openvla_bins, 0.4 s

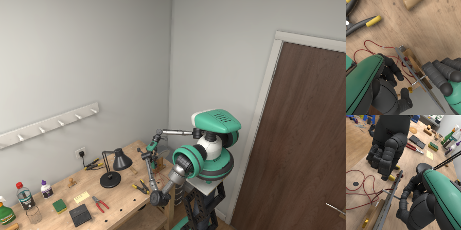R -169 359 1812, 3 93 35, -70 27 -66, 0, tips 18 39 106, 19 51 107, 7 45 63, -10 43 55, -22 42 51. L -136 372 1762, 54 -5 84, 37 -88 -29, 7, tips 17 -31 106, 18 -63 108, 6 -43 74, -10 -40 66, -22 -39 60. Base. Camera 1406, 3 -85 -52

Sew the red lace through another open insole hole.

121 113 137 128 152 148 0 128 128 128 128 128 128 128 128 128 128 128 128 128 128 128 121 118 105 126 153 171 19 128 128 128 128 128 128 128 128 128 128 128 128 128 128 128 128 128 128
